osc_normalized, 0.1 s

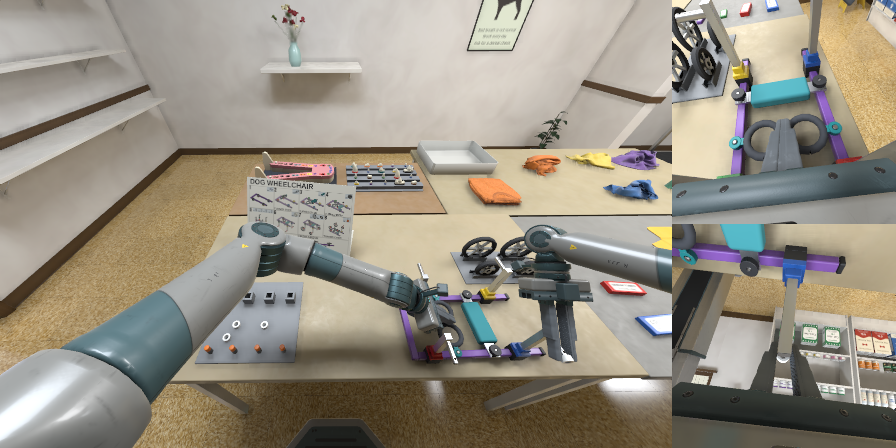R 306 -514 149, -79 3 -61, -4 -100 0, 20. L 432 -342 44, 2 -74 -68, -100 -2 -1, 0. Base. Head 0 43. Camera 135 -4 710, 73 0 -68, 0 -100 0

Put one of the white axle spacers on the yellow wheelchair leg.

[0.049, -0.001, 0.000, 0.000, 0.000, 0.000, 0.99, 0.000, 0.000, 0.000, 0.000, 0.000, 0.000, 1.00, 0.000, 0.000, 0.000, 0.000, 0.000]
